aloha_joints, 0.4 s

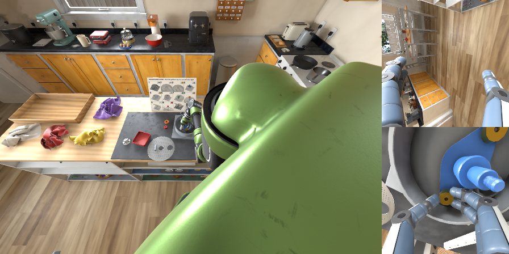R joints 46 13 80 38 -109 72, 431 -489 72, 0 0 -100, -34 -94 0, 17, tips 0 -18 145, 12 16 146, -12 16 147. L joints 30 -18 140 0 -107 0, 408 408 267, 71 41 -57, -49 -28 -82, 126, tips 0 75 145, 12 -74 147, -12 -74 147. Torso joints 768. Base. Head -54 56. Camera 75 -59 922, 33 -45 -83, -81 -59 0
[0.520, -0.306, 2.440, -0.001, -1.866, 0.003, 1.00, 0.000, 0.075, 0.145, 0.012, -0.074, 0.147, -0.012, -0.074, 0.147, 0.799, 0.228, 1.401, 0.659, -1.896, 1.252, 0.13, 0.000, -0.018, 0.145, 0.012, 0.016, 0.146, -0.012, 0.016, 0.147, 0.768, 0.000, 0.000, 0.000, -0.938, 0.974]

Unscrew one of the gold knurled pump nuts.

[0.521, -0.306, 2.440, -0.001, -1.866, 0.003, 1.00, 0.000, 0.075, 0.145, 0.012, -0.074, 0.147, -0.012, -0.074, 0.147, 0.810, 0.102, 1.564, 0.675, -1.495, 1.812, 0.20, 0.000, -0.022, 0.145, 0.012, 0.020, 0.146, -0.012, 0.020, 0.147, 0.768, 0.000, 0.000, 0.000, -0.937, 0.974]
